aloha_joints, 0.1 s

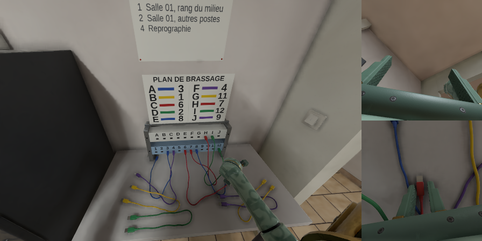R joints -3 17 9 108 30 -113 104, 353 -453 841, 13 -43 -89, -96 -28 0, 23. L joints -19 14 24 133 -143 -80 -82, 219 349 1301, 0 -14 99, -90 -44 -6, 110. Torso joints 408. Base. Head -25 32. Camera 124 -38 1467, 77 -36 -53, -42 -91 0
[-0.340, 0.237, 0.427, 2.324, -2.492, -1.389, -1.426, 1.00, -0.045, 0.301, 0.157, 1.878, 0.532, -1.978, 1.820, 0.21, 0.408, 0.000, 0.000, 0.000, -0.437, 0.558]

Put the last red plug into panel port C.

[-0.340, 0.237, 0.427, 2.325, -2.492, -1.389, -1.426, 1.00, -0.067, 0.302, 0.168, 1.896, 0.536, -1.974, 1.815, 0.21, 0.408, 0.000, 0.000, 0.000, -0.436, 0.558]
